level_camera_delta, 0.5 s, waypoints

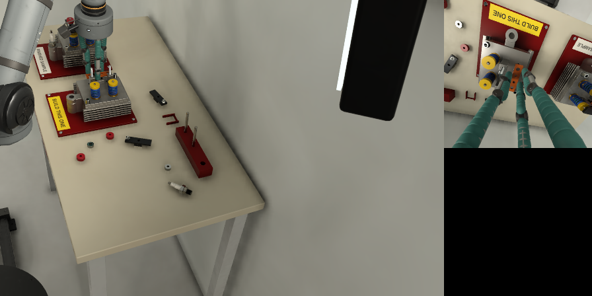R -248 847 1122, -2 100 2, -100 -2 9, 27. Base. Camera 1808, 10 70 71, 99 -15 0

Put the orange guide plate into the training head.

R499512499500500500493 B500500499
